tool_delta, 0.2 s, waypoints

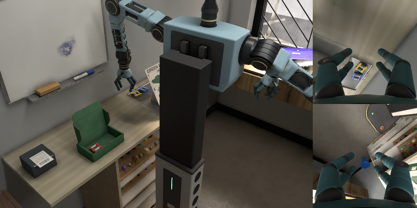R 558 814 1320, -16 98 13, -98 -15 -14, 45, tips 19 -31 131, 19 31 131, -19 30 131, -19 -31 131. L -188 884 1527, 0 100 0, -97 0 26, 57, tips 18 37 131, 19 -36 131, -19 -36 131, -19 37 131. Base. Camera 1865, 0 55 84, 100 0 0

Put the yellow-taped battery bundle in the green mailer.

R500500500500501501501t500500500i500500500r500500500 L467498497500500525501t500500500i500500500m500500500r500500500 B500500500
